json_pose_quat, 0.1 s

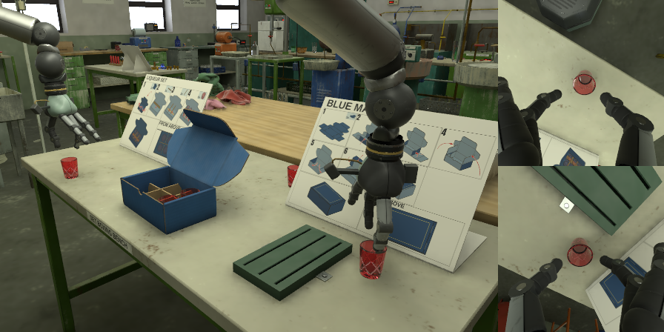R 578 -523 868, 3 3 -100, 74 67 4, 58, tips 0 -39 145, 23 102 129, 0 37 146, -23 102 129. L 374 391 889, 1 -10 -100, -41 91 -9, 60, tips 0 40 145, 23 -103 129, 0 -38 146, -23 -103 129. Base. Camera -22 -822 1220, 65 68 -33, 72 -69 -1
{"right": {"position": [0.578, -0.523, 0.868], "rotation": [0.007, 0.405, 0.914, 0.018], "gripper": 0.058, "thumb": [0.000, -0.039, 0.145], "index": [0.023, 0.102, 0.129], "middle": [0.000, 0.037, 0.146], "ring": [-0.023, 0.102, 0.129]}, "left": {"position": [0.374, 0.391, 0.889], "rotation": [0.007, 0.207, -0.977, 0.048], "gripper": 0.060, "thumb": [0.000, 0.040, 0.145], "index": [0.023, -0.103, 0.129], "middle": [0.000, -0.038, 0.146], "ring": [-0.023, -0.103, 0.129]}, "base": [0.000, 0.000, 0.000]}

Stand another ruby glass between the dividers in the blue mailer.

{"right": {"position": [0.579, -0.523, 0.846], "rotation": [0.007, 0.403, 0.915, 0.018], "gripper": 0.060, "thumb": [0.000, -0.040, 0.145], "middle": [0.000, 0.039, 0.146], "ring": [-0.023, 0.103, 0.130]}, "left": {"middle": [0.000, -0.038, 0.147], "ring": [-0.023, -0.102, 0.129]}}
